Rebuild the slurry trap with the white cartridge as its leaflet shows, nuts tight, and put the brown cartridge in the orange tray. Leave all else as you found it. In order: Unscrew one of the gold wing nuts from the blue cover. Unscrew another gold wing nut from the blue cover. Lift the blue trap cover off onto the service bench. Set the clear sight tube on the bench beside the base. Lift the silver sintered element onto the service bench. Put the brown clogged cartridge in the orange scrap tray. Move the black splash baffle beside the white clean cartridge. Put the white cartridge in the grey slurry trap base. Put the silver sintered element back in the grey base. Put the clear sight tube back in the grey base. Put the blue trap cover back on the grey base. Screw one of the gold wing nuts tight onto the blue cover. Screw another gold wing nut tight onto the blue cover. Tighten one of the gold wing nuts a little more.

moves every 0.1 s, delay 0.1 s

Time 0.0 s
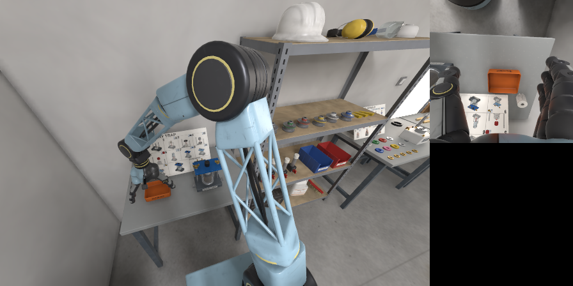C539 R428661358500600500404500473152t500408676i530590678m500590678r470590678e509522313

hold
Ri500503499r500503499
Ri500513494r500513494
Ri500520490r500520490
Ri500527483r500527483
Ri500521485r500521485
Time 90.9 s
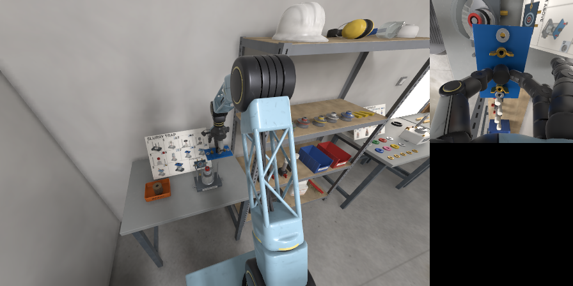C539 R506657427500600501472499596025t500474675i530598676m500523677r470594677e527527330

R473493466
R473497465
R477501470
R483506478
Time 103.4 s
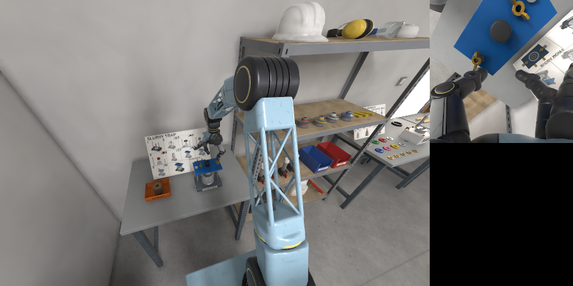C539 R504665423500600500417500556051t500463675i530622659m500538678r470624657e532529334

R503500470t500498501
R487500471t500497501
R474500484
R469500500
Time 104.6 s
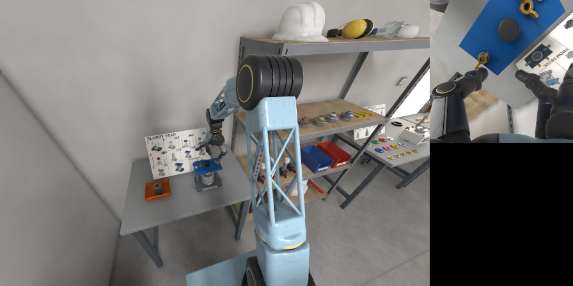C539 R506665422500600500417500556051t500463676i530622659m500538678r470624657e533528332

R497501478t500497500
R492501483
R489500487
R489499491t500498500
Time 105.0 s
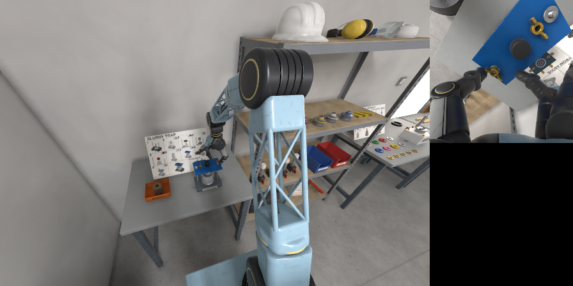C539 R503665414500600500417500556055t500459676i530622659m500538678r470624657e532525328

R497499495
R506497499t500502500
R507493501
R503489500t500502500
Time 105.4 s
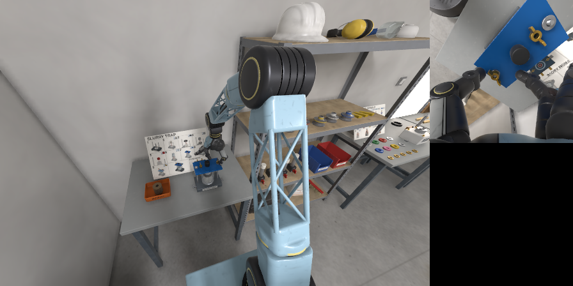C539 R504664413500600500417500556055t500459676i530622659m500538678r470624657e532524326

R500487500
R501488500
R501493500
hold
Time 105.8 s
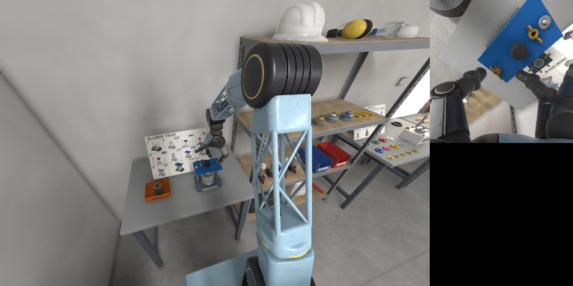C539 R504659413500600500417500556054t500459676i530622659m500538678r470624657e533522324

hold
hold
R496498499500503500500t500499500m500502500
R491497497500508500500t500496500m500505500
R485497495500513500500
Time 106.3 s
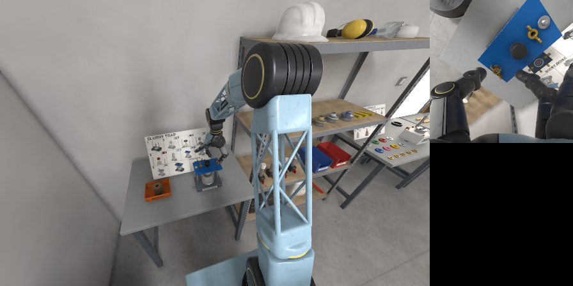C539 R503659413500600500419500559056t500459676i530622659m500539678r470624657e532522323

R481498494500517500500
R479499494500519500500
R479500493500519500500
R479501493500519500500
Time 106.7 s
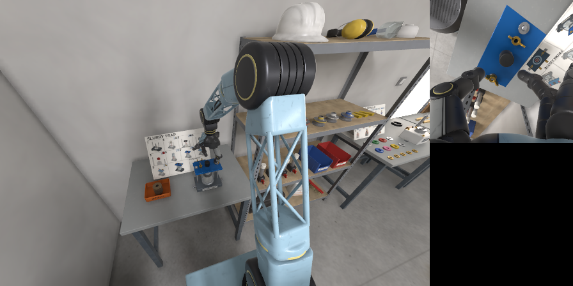C539 R495658410500600500437500578062t500456676i530622659m500542678r470624657e527522322

R479501493500519501500
R479502493500518501500
R481504493500517500500
R485505495500513500500
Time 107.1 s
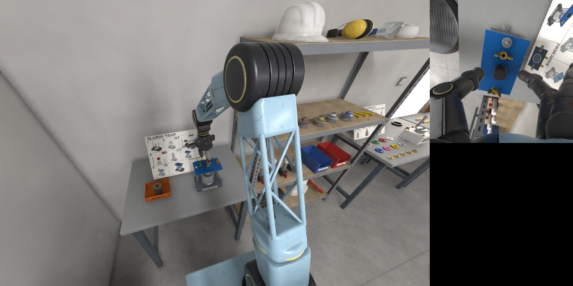C539 R486659407500600500461500592063t500456676i530622659m500542678r470624657e522522321

R490506497500509500500
R496504498
hold
hold
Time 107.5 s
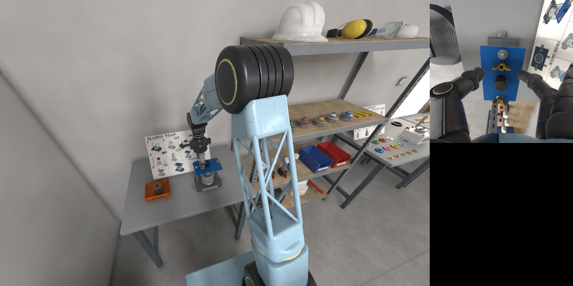C539 R482661406500600500472500596063t500456676i530622659m500542678r470624657e520523321

hold
hold
R500506500t500502500i500502498m500498500
R500512500t500505500m500495500
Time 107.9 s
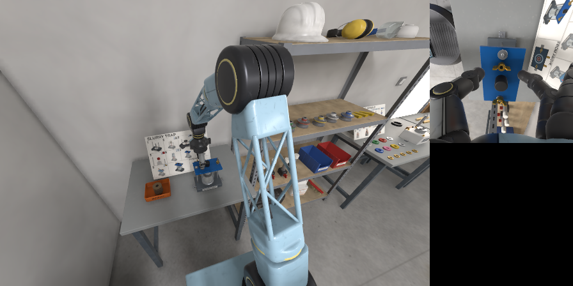C539 R482661406500600500472500596063t500456676i530622659m500542678r470624657e520523322

R500515500t500509500m500491500
R500513500t500511500m500489500
R500507500t500512500m500489500
R500502500t500502500m500498500
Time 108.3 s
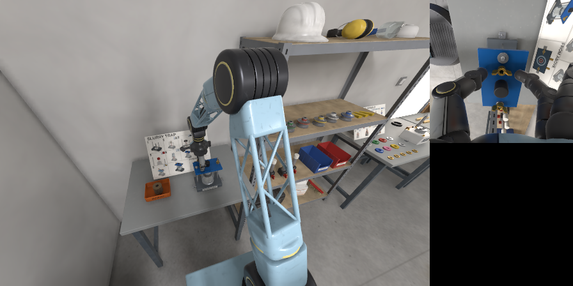C539 R482667406500600500472500596044t500465676i530621660m500532678r470624657e518525324

Rt500505499i500502498m500493499r500497502
Rt500502499i500503497m500497499r500500501
Rt500506499i500501499m500492498r500498502
Rt500509498i500498502m500488497r500494505
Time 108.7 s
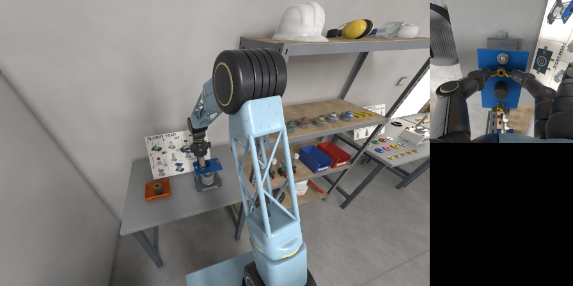C539 R482667406500600500472500596036t500469676i530620661m500528678r470623658e518525324

Ri500494505m500487496r500492506
R500498500t500509498i500492506m500486496r500492506
R500492500500499500500i500492506r500492506
R499486499500496500500i500494504r500492505
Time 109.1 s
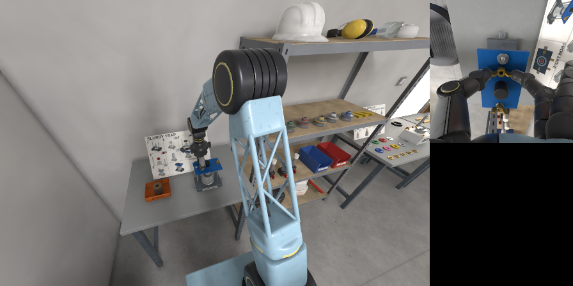C539 R482667406500600500472500596034t500470676i530613667m500528678r470615665e519524323

R497486499500490500500i500495503r500492505
R495491498500485500500i500496502r500492505
R494495498500482500500i500495503r500492505
R494497498500481500500i500494503r500492504
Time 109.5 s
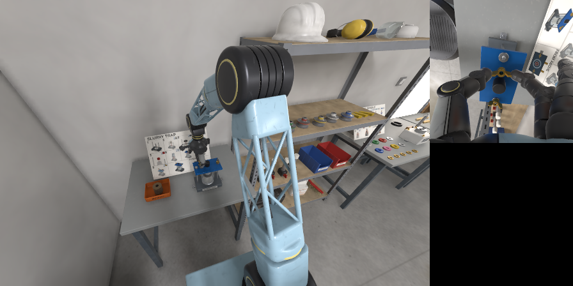C539 R481662406500600500456500590034t500470676i530607671m500528678r470605671e521523322

R494498499500480500500i500494503r500492504
R493499499500479500500
R493500498500480500500i500495502r500496502
R494501498500482500500
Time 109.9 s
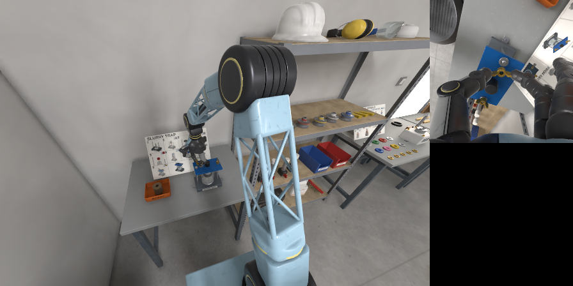C539 R478661405500600500430500572034t500470676i530600674m500528678r470596676e522523322

R496503499500485500500i500495502
R496503499500489500500
R498502499500494500500
hold
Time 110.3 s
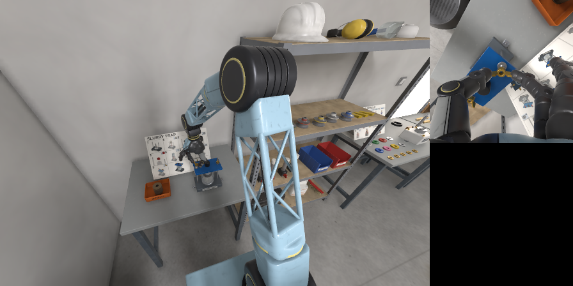C539 R476662404500600500417500556034t500470676i530595676m500528678r470595676e522524324

hold
hold
R500503500
R499506500
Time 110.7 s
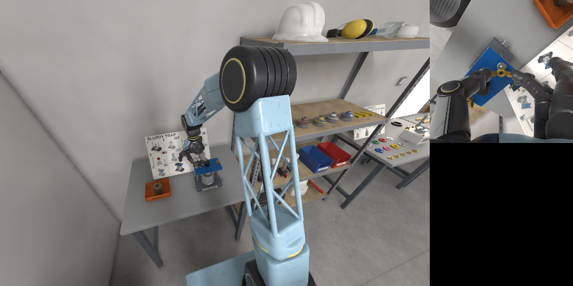C539 R476663404500600500417500556034t500470676i530595676m500528678r470595676e522524324

R499507500
R500505500
R500503500
R500501500
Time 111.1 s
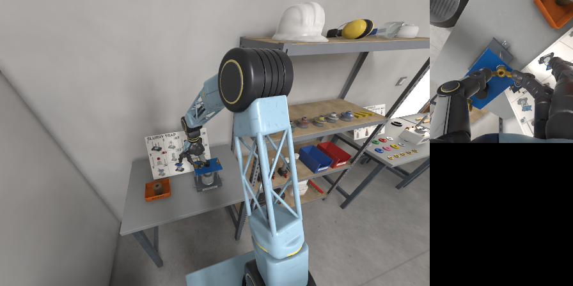C539 R475665405500600500417500556034t500470676i530595676m500528678r470595676e522525325

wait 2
Rt500506498m500490497
R500499500t500502499m500497499
Rt500499500m500501500
hold
Rt500499500
Rt500499500m500501500
Rt500497500m500503500
R501499502t500493500i500510495m500507500r500510495
R503498514t500492500i500519489m500507500r500517491
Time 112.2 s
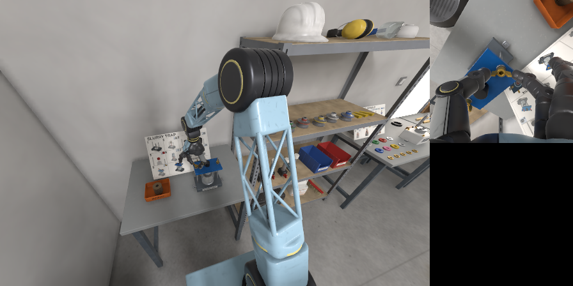C539 R475665405500600500417500556041t500467676i530595676m500531678r470595676e522525325

R503498526i500520488r500517490
R493499525t500497500i500518488r500516489
R484500515r500514490
R490500500i500507494r500510492
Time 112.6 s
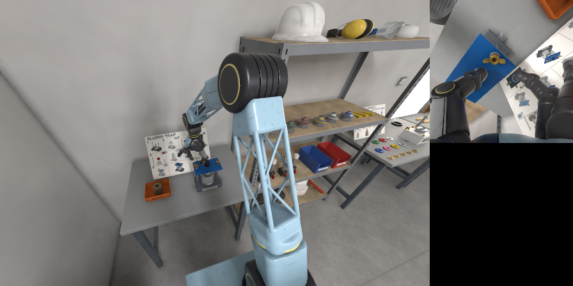C539 R474664413500600500417500556053t500460676i530619661m500537678r470616664e520529331

R502500488i500503497r500506495
R504498478
R495499474
R481500480i500501499
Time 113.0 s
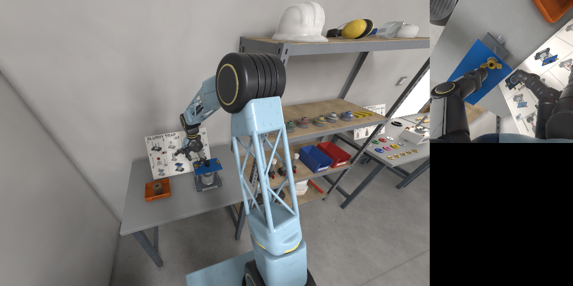C539 R473664408500600501417499556053t500460676i530624658m500537678r470625657e520526326

R472500490
R471501506
R477501520
R492500530t500503499
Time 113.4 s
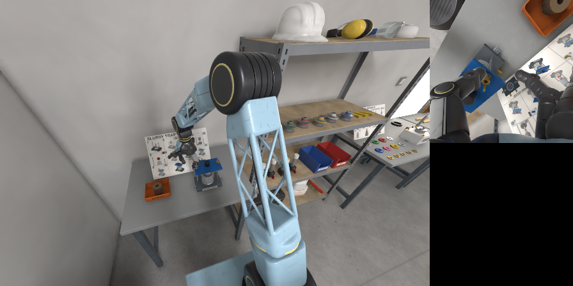C538 R463664406500600501417500556056t500458676i530624657m500537678r470625657e515529330

R508500530
R523500520
R532500506
R529500489
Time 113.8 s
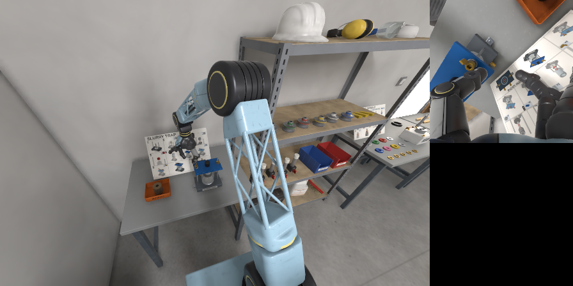C539 R467664416500600500417500556052t500462675i530624657m500537678r470625657e518530333

R520500476
R503500470t500498501
R487500472t500497501
R474500484t500497501
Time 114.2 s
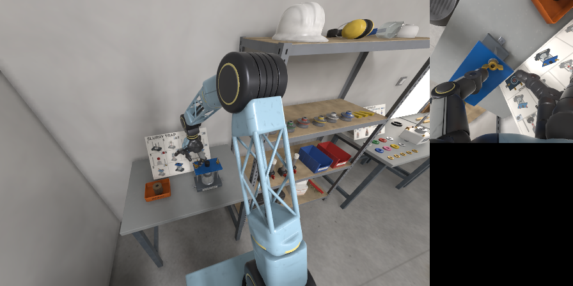C539 R472664406499600501417499556052t500462675i530624657m500537678r470625657e520526326

R469500499t500498501
R474501516
R485500527
R502500530t500503500
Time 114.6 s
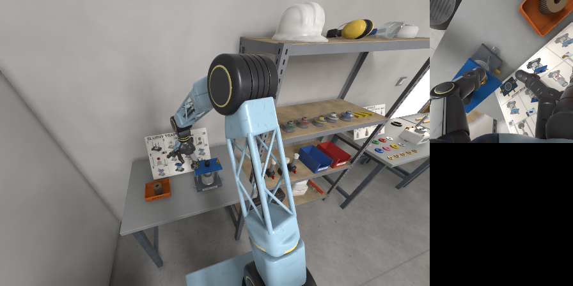C538 R462664408500600500417500556057t500457677i530624657m500537678r470625657e515530331

R518500525t500503499
R529500511t500503499
R532500496
R524500480
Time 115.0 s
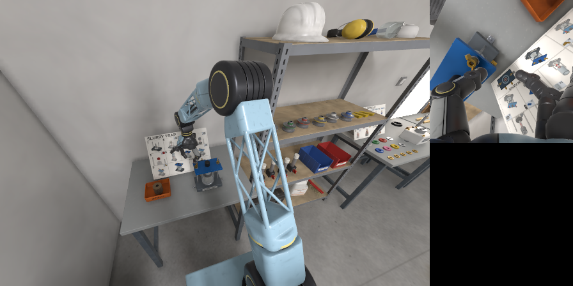C539 R469664416500600500417500556052t500462676i530624657m500537678r470625657e519530332

R511500471t500498500
R492500471t500497500
R478500478
R470501494t500498500
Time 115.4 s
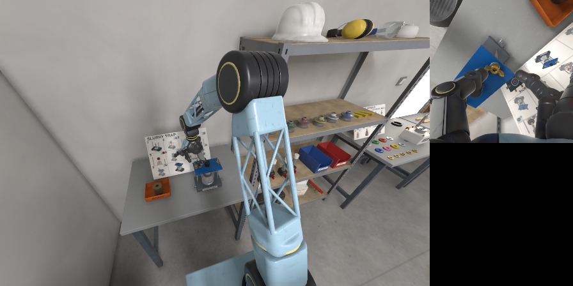C538 R470664405499600501417499555053t500460676i530624657m500537678r470625657e519526326

R471501509
R481500523t500501500
R495500530
R513500528t500503500
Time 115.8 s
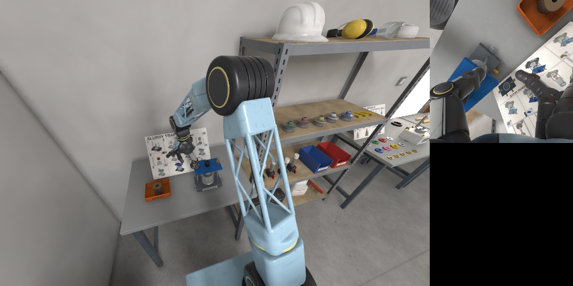C539 R461664410500600500417500556056t500458676i530624657m500537678r470625657e515531332

R526500518
R531500501
R528500486t500500501
R516500474
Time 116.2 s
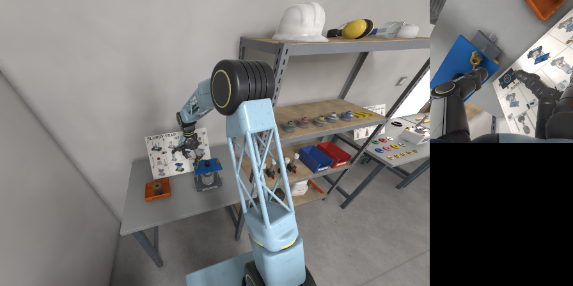C539 R471665415500600500417500556051t500462675i530624657m500537678r470625657e520529331

R500500469t500497501
R483500475
R471500487t500497500
R470501504
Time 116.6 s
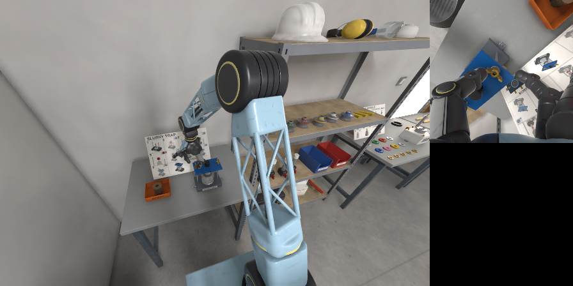C538 R469665404500600501417499555055t500459677i530624657m500537678r470625657e518526326

R475501518
R491500528t500502499
R506500530t500503499
R522500522t500504499
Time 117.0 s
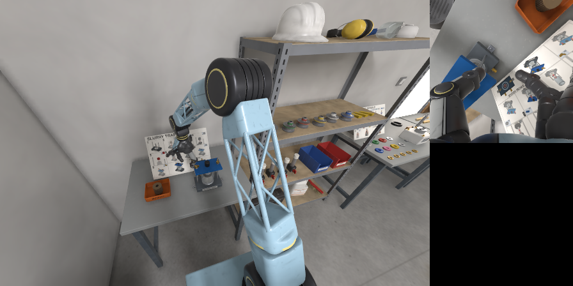C539 R462665412500600500417500556056t500458676i530624657m500537678r470625657e515531333

R531500510
R528500495
R520500484
R509501479t500497501
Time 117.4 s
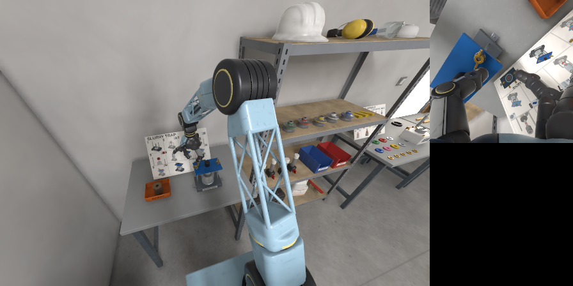C539 R472665414500600500417499556050t500463675i530624657m500537678r470625657e520529331

R503500480t500496501
R497500483t500495501
R495500486
R502500490t500497501
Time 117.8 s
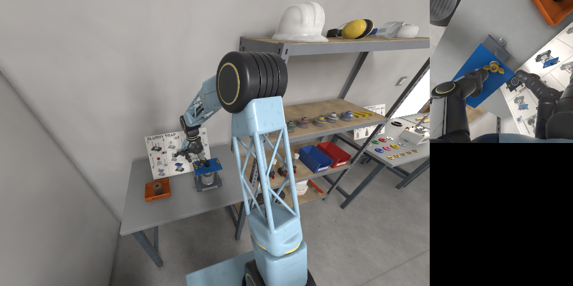C539 R473665407500600501417499555054t500460676i530624657m500537678r470625657e520526327

R510500493
R510500497t500501500
R504500499t500502500
hold
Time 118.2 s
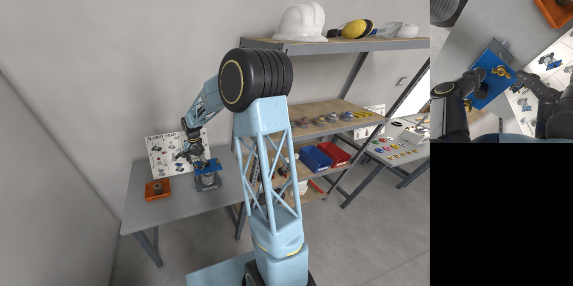C539 R476665404500600501417499556055t500458676i530624657m500537678r470625657e522525325

hold
R501500500500493500500t500502499m500498500
R500501500500485500500t500506499m500495500
R500502500500482500500t500509500m500492500
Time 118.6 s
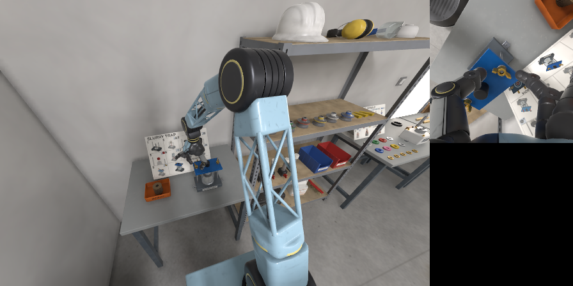C539 R476665404500600501413499549052t500461676i530624657m500537678r470625657e523525326

R500502500500483500500t500511500m500490500
R500502500500483500500t500512500m500489500
R501502500500483499500t500512500m500488500
R500502500500482500500t500512500m500488500
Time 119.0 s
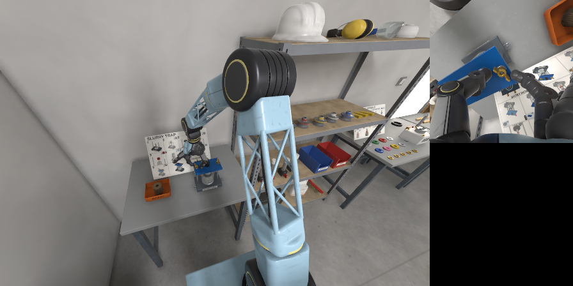C539 R476666404500600500403500524028t500473676i530624657m500525678r470625657e525526328

R500502500500484500500t500503499m500496499
R500501500500490500500t500508497i500495504m500487495r500496503
Rt500514494i500493506m500477489r500493506
Rt500519492i500492506m500470485r500493506
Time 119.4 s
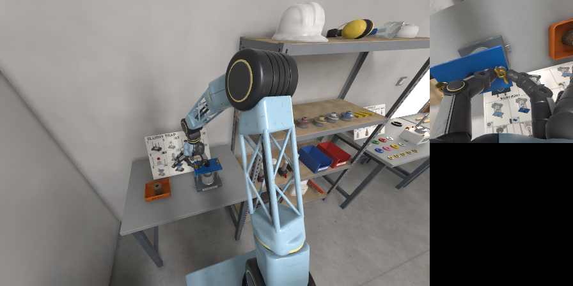C539 R475667404500600500400500505013t500481675i530622659m500517677r470622659e526526329

R501499500500504500500i500492506m500472486r500492506
R501500500500518500500i500492506m500472486r500492506
R501500500500534500500i500492505r500492506
R501500500499542500500i500492505m500471486r500492505
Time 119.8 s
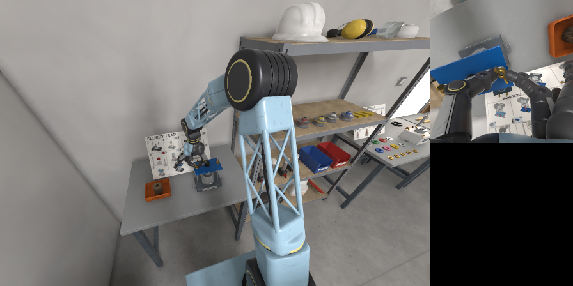C539 R475667404500600500403500523010t500482674i530612666m500516677r470613666e524526327

R501500500499543500500i500492505r500492505
R501500499500543500500i500492505r500493504
R501500499500543500500i500492504r500493504
R500500499500543500500i500491504r500494503
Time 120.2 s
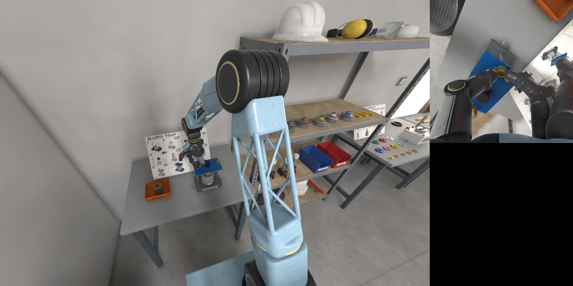C539 R476667405500600500436500577010t500482674i530602673m500516677r470604672e519525325

R500500499500544500500
R500500499500544500500r500496502
R501500499500542500500
R501500499500539500500
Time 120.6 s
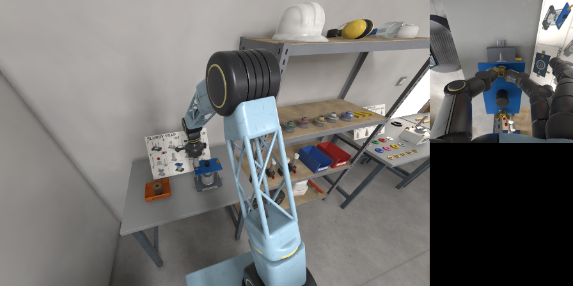C539 R476667404500600500495500600010t500482674i530595676m500516677r470598675e513525322

R500500500500535500500
R500500500499530500500
R500500500499524500500
R500500500500514500500
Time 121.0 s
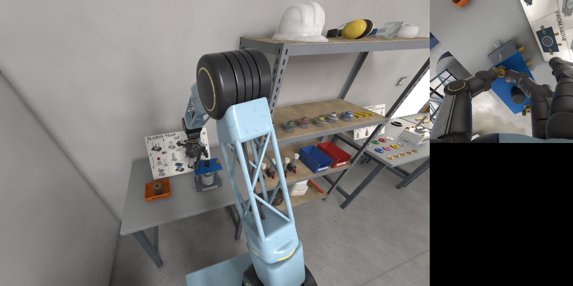C539 R476667404500600500542500591011t500482675i530595676m500516677r470597676e510525321

R500500499500506500500
hold
hold
R500500500500496500500t500509496m500485494
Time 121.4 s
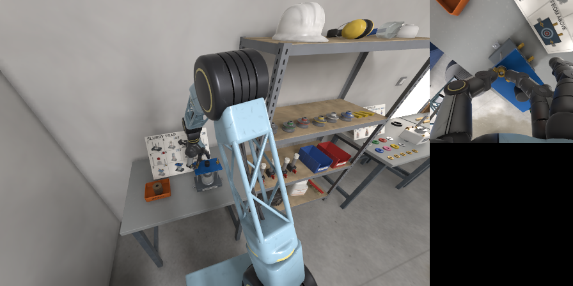C539 R476667404500600500548500588011t500482675i530595676m500516677r470597676e509525320

R501499500500491500500t500499500m500499500
R500499500500494500500m500501500
hold
Rt500499500m500501500
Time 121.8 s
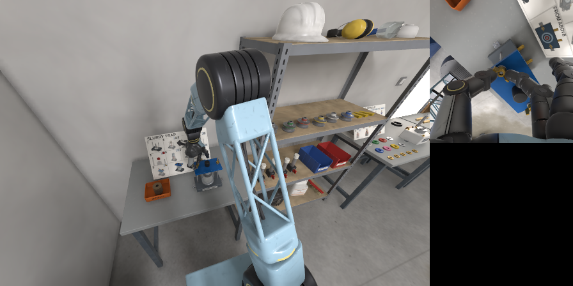C539 R475667404500600500540500592014t500480675i530595676m500518677r470597676e510525321

R501498500i500502499r500502499
R501491500t500495500i500504498m500505500r500504498
R501485500t500492500i500516492m500508500r500515491
R503483500500497500500i500520489r500516490
